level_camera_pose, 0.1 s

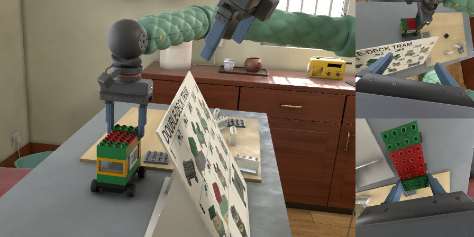R -104 323 917, 0 100 0, -98 0 20, 63. L 87 91 750, -32 87 38, 54 -16 83, 110. Base. Camera 440, 2 30 95, 100 -5 0
R474581479500600500402500520063 L522523437468587538554484583110 B500500500

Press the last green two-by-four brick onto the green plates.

R474581479500600500402500520051 L522523438
